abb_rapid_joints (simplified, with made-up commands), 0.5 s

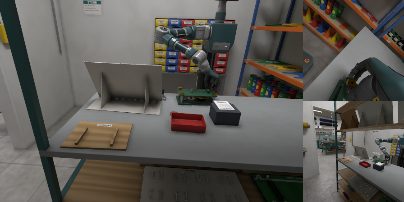R joints 86 64 -109 109 -66 45 121, 433 -152 83, 0 0 -100, 4 100 0, 20, tips 16 29 124, 24 63 125, 6 65 125, -10 43 56, -22 42 51. Torso joints 759. Base. Camera 1534 -607 455, -92 6 -39, 5 100 2
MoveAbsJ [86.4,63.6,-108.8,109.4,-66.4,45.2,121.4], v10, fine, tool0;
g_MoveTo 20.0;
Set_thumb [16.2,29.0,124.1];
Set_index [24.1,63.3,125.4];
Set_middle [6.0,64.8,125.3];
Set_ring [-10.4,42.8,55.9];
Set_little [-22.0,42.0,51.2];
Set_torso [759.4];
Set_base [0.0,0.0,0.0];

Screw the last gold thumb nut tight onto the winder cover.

MoveAbsJ [89.8,68.5,-114.8,120.0,-98.0,31.5,170.8], v100, fine, tool0;
g_MoveTo 4.4;
Set_thumb [15.2,42.2,120.7];
Set_index [23.0,56.7,123.2];
Set_middle [6.3,55.2,121.7];
Set_ring [-10.4,42.3,57.4];
Set_little [-21.0,41.0,52.2];
Set_base [0.1,0.0,0.0];
